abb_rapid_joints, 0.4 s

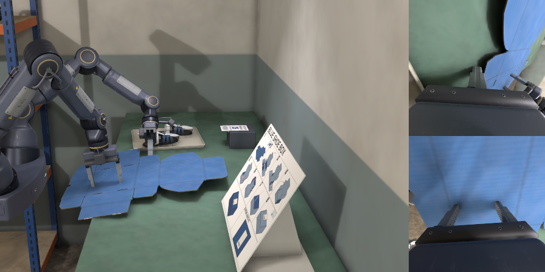R joints -18 42 11 114 -52 38 -20, 411 -40 817, 15 0 -99, 99 0 15, 85. L joints 27 52 17 75 8 60 -20, 553 211 818, 0 -66 -75, 0 -75 66, 0. Torso joints 460. Base. Camera 641 -1709 1517, 6 95 -31, 100 -6 0
T_ROB_R: MoveAbsJ [-18.3,42.0,10.7,113.6,-51.7,38.2,-20.0], vmax, fine, tool0;
T_ROB_R: g_MoveTo 85.1;
T_ROB_L: MoveAbsJ [27.4,52.1,17.2,74.9,7.9,60.3,-20.2], vmax, fine, tool0;
T_ROB_L: g_MoveTo 0.0;
Set_torso [460.1];
Set_base [0.0,0.0,0.0];

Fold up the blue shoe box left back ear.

T_ROB_R: MoveAbsJ [-15.3,43.7,12.7,111.3,-48.4,40.4,-24.4], vmax, fine, tool0;
T_ROB_R: g_MoveTo 85.3;
T_ROB_L: MoveAbsJ [26.6,52.2,19.2,76.7,10.3,59.1,-19.7], vmax, fine, tool0;
Set_base [0.1,0.0,0.0];
